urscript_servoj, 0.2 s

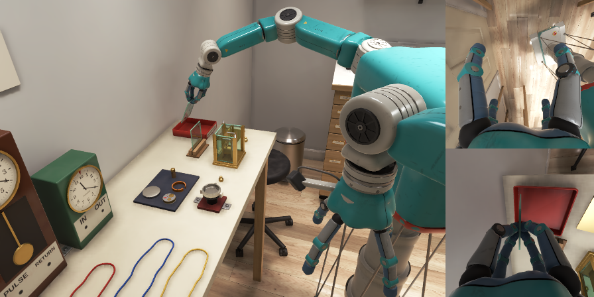R joints 93 70 -108 68 -80 51 81, 617 -513 139, 40 -15 -91, -36 88 -30, 2, tips 0 -7 123, 8 0 123, 0 8 123, -8 0 123. L joints 81 98 -61 135 -67 91 -9, 299 340 234, 0 0 -100, 40 -91 0, 126, tips 0 73 123, 73 0 123, 0 -73 123, -73 0 123. Torso joints 506. Base. Camera 473 663 604, 2 -86 -51, -100 -1 -3
servoj([1.6166, 1.2242, -1.8884, 1.1848, -1.4022, 0.8821, 1.4172]) # right
rq_move(251) # right
set_thumb([0.000, -0.007, 0.123]) # right
set_index([0.008, 0.000, 0.123]) # right
set_middle([0.000, 0.008, 0.123]) # right
set_ring([-0.008, 0.000, 0.123]) # right
servoj([1.4202, 1.7104, -1.0604, 2.3518, -1.1653, 1.5876, -0.1615]) # left
rq_move(0) # left
set_thumb([0.000, 0.073, 0.123]) # left
set_index([0.073, 0.000, 0.123]) # left
set_middle([0.000, -0.073, 0.123]) # left
set_ring([-0.073, 0.000, 0.123]) # left
set_torso([0.506])
set_base([0.000, 0.000, 0.0000])

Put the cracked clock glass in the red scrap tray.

servoj([1.5750, 1.1780, -1.8804, 1.1266, -1.3925, 0.8572, 1.4034]) # right
rq_move(255) # right
set_thumb([0.000, 0.007, 0.115]) # right
set_index([-0.010, 0.000, 0.110]) # right
set_middle([0.000, -0.011, 0.110]) # right
set_ring([0.010, 0.000, 0.111]) # right
servoj([1.4201, 1.7092, -1.0607, 2.3506, -1.1657, 1.5879, -0.1616]) # left
set_base([0.000, 0.000, 0.0004])
